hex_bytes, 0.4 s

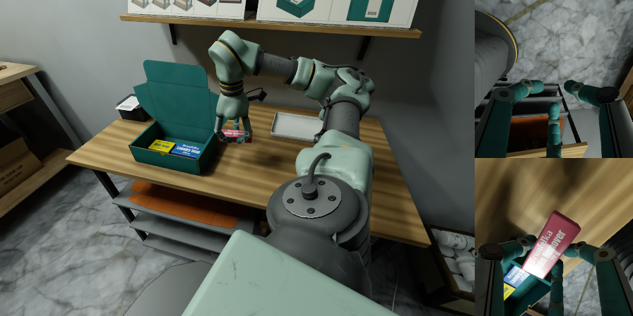R -6 378 499, 5 100 4, -11 4 -99, 35, tips 0 -36 147, 14 15 143, -14 15 143. L -475 350 -77, -15 98 9, -93 -11 -34, 34, tips 0 25 146, 21 -13 147, -21 -12 146. Base. Head -60 43. Camera 500, 0 68 73, 100 0 0

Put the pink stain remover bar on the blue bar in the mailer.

2CF7E68107B57C8907DC18008008008008008008008008007FD804804800800800C3E800800800800800800800800800800800800800800
